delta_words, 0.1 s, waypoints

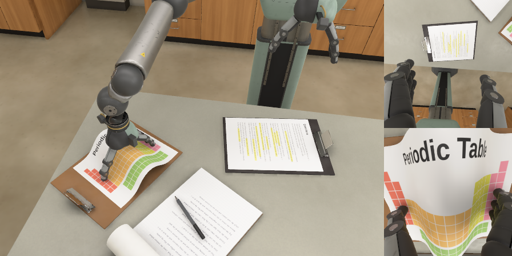R -197 770 600, 0 100 0, 61 0 79, 126, tips 0 -88 136, 23 89 137, 0 89 137, -23 89 137. L 279 455 700, 0 100 0, -99 0 17, 126, tips 0 76 145, 23 -74 147, 0 -74 147, -23 -74 147. Camera 781, 0 73 69, 100 0 0

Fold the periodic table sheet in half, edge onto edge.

R down 1 away 2 tipaway 0t500511506i500493503m500493503r500493503 L right 0 tipaway 0
